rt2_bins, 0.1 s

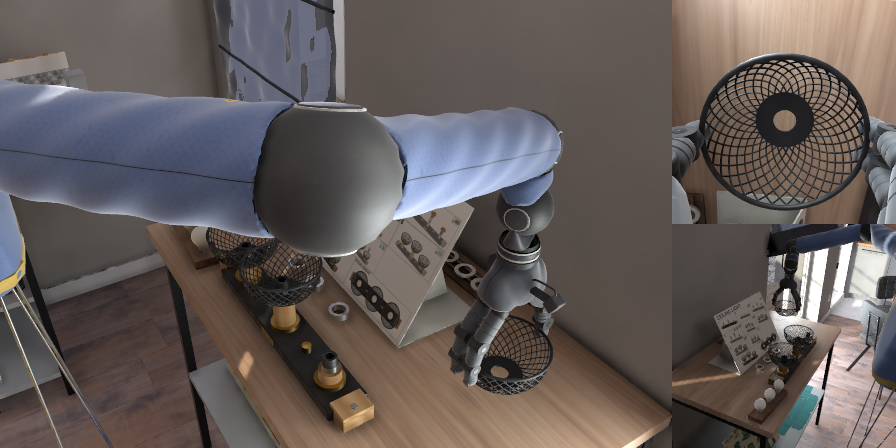R 782 -572 138, 2 -1 -100, -100 -1 -2, 142, tips 0 -83 177, 15 82 178, -15 82 178. Base. Camera 178 -1085 877, 42 72 -55, 86 -51 -2

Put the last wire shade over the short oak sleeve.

0 114 138 132 128 128 128 41 128 128 128 128 128 128 128 128 128 128 128 128
